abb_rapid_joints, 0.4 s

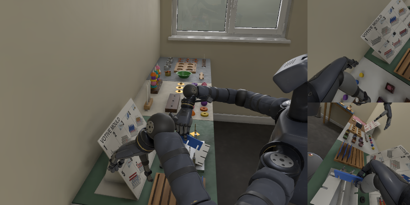R joints 76 38 -67 95 109 -76 -39, 490 -74 137, -8 5 -100, -8 100 6, 0, tips 15 38 124, 17 55 125, 6 44 70, -10 41 62, -21 40 56. L joints 96 85 -63 116 86 -87 30, 450 399 277, 0 0 -100, -100 0 0, 96, tips 15 12 123, 21 -106 124, 4 -106 125, -13 -107 122, -28 -104 102. Torso joints 603. Base. Camera 42 937 813, 48 -78 -41, -85 -52 -1
T_ROB_R: MoveAbsJ [76.4,38.5,-67.2,95.4,109.3,-76.3,-39.3], vmax, fine, tool0;
T_ROB_R: g_MoveTo 0.0;
T_ROB_R: Set_thumb [15.3,38.1,124.1];
T_ROB_R: Set_index [16.5,54.9,125.1];
T_ROB_R: Set_middle [6.1,43.6,69.6];
T_ROB_R: Set_ring [-9.6,41.0,61.7];
T_ROB_R: Set_little [-21.3,40.1,55.8];
T_ROB_L: MoveAbsJ [95.8,85.3,-63.0,115.9,86.0,-87.4,30.1], vmax, fine, tool0;
T_ROB_L: g_MoveTo 96.0;
T_ROB_L: Set_thumb [15.1,12.0,123.1];
T_ROB_L: Set_index [21.1,-105.7,124.2];
T_ROB_L: Set_middle [4.0,-106.2,125.3];
T_ROB_L: Set_ring [-12.5,-106.9,121.5];
T_ROB_L: Set_little [-28.1,-104.4,102.2];
Set_torso [603.3];
Set_base [0.0,0.0,0.0];

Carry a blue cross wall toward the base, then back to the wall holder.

T_ROB_R: MoveAbsJ [81.1,33.8,-73.6,106.6,90.9,-62.8,2.3], vmax, fine, tool0;
T_ROB_R: Set_thumb [15.2,41.8,122.9];
T_ROB_R: Set_index [16.9,52.1,124.2];
T_ROB_R: Set_middle [6.0,43.5,70.2];
T_ROB_R: Set_ring [-9.8,40.6,62.1];
T_ROB_R: Set_little [-20.8,40.1,56.1];
